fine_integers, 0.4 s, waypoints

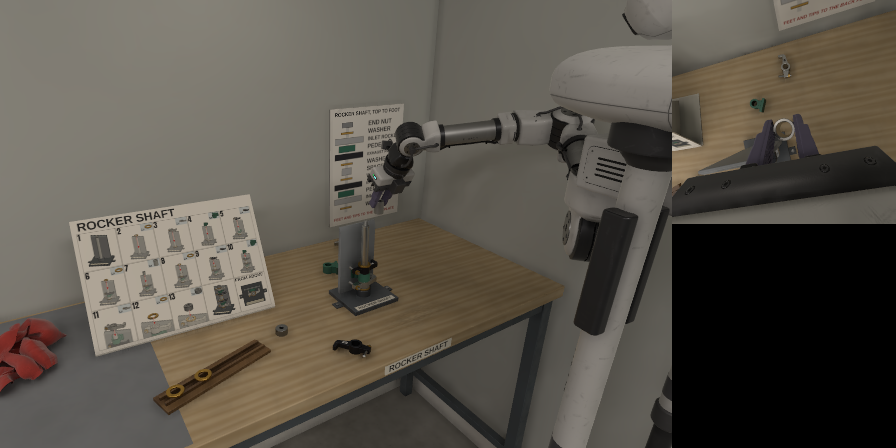R 812 88 234, 50 4 -86, 7 -100 0, 26. Base. Camera -204 735 654, 83 -42 -38, -45 -89 1
81179,8827,23361,-30104,-1042,-8146,2589,0,0,0

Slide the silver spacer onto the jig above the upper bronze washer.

70414,17693,26722,-29988,-1405,-8080,1930,4,14,0
